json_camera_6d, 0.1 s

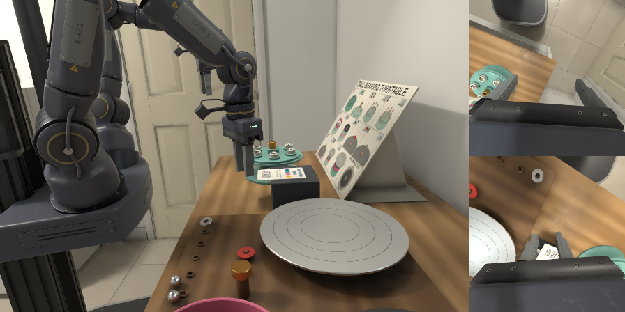R 24 29 686, 9 96 28, -44 -21 87, 33. L -101 -238 1084, 8 96 27, -20 -25 95, 110. Base. Camera 329, -8 -96 -28
{"right": {"position": [0.024, 0.029, 0.686], "rotation": [-0.894, 0.199, -0.401, -0.439, -0.213, 0.873], "gripper": 0.033}, "left": {"position": [-0.101, -0.238, 1.084], "rotation": [-0.976, 0.133, -0.172, -0.201, -0.254, 0.946], "gripper": 0.110}, "base": [0.000, 0.000, 0.000]}

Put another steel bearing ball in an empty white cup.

{"right": {"position": [-0.001, 0.054, 0.639], "rotation": [-0.839, 0.221, -0.498, -0.537, -0.190, 0.822], "gripper": 0.033}, "left": {"position": [-0.101, -0.238, 1.084], "rotation": [-0.976, 0.134, -0.172, -0.201, -0.254, 0.946], "gripper": 0.110}, "base": [0.000, 0.000, 0.000]}
